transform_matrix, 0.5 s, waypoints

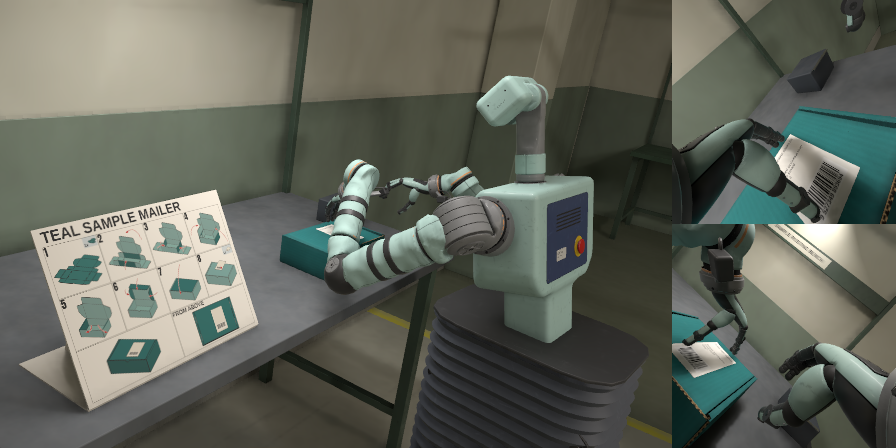R 502 -95 944, 48 24 -84, 82 22 53, 49, tips 13 9 105, 18 71 106, 3 70 106. L 565 51 881, 2 -11 -99, -96 28 -5, 81, tips 12 9 104, 17 -88 105, 3 -89 106. Base. Camera -469 1346 1441, 60 -74 -32, -74 -66 14
right matrix: -0.319 0.819 0.478 0.502 0.943 0.225 0.244 -0.095 0.093 0.528 -0.844 0.944; gripper: 0.049; thumb: 0.013 0.009 0.105; index: 0.018 0.071 0.106; middle: 0.003 0.070 0.106
left matrix: -0.286 -0.958 0.020 0.565 -0.953 0.282 -0.111 0.051 0.101 -0.051 -0.994 0.881; gripper: 0.081; thumb: 0.012 0.009 0.104; index: 0.017 -0.088 0.105; middle: 0.003 -0.089 0.106
base: 0.000 0.000 0.000

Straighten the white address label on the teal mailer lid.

right matrix: -0.319 0.819 0.477 0.502 0.943 0.225 0.244 -0.095 0.093 0.528 -0.844 0.943; gripper: 0.081; thumb: 0.013 -0.010 0.103; index: 0.018 0.089 0.104; middle: 0.003 0.090 0.105
left matrix: -0.286 -0.958 0.019 0.531 -0.953 0.282 -0.112 0.101 0.102 -0.050 -0.994 0.947; gripper: 0.080; thumb: 0.012 0.010 0.104; index: 0.017 -0.089 0.104
